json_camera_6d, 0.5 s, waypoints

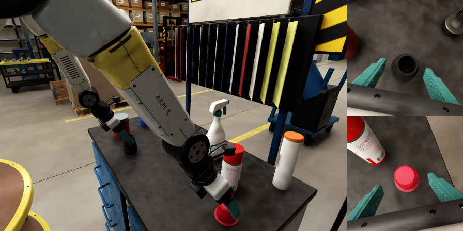R 136 239 531, 43 69 58, 52 34 -78, 94. L -218 105 870, 40 68 61, 60 31 -73, 79. Camera 514, -1 -92 -39
{"right": {"position": [0.136, 0.239, 0.531], "rotation": [0.736, -0.641, 0.217, 0.523, 0.335, -0.784], "gripper": 0.094}, "left": {"position": [-0.218, 0.105, 0.870], "rotation": [0.690, -0.665, 0.287, 0.604, 0.309, -0.735], "gripper": 0.079}}

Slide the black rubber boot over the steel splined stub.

{"right": {"position": [0.136, 0.239, 0.531], "rotation": [0.732, -0.644, 0.222, 0.529, 0.333, -0.780], "gripper": 0.094}, "left": {"position": [-0.207, 0.125, 0.888], "rotation": [0.687, -0.669, 0.284, 0.604, 0.309, -0.735], "gripper": 0.072}}
